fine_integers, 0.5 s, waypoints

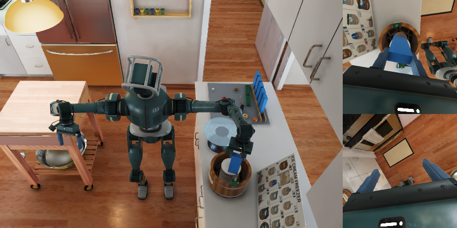R 390 -380 372, 42 0 -91, -32 -94 -15, 110. L 459 496 358, 0 0 -100, -35 -94 0, 54. Base. Camera 1229 155 1507, -68 0 -73, 0 100 0
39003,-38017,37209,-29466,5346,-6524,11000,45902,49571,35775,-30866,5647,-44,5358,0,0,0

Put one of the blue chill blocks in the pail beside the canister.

38986,-38032,37192,-29461,5347,-6526,11000,47028,46304,33918,-30220,8421,-45,4669,11,13,4
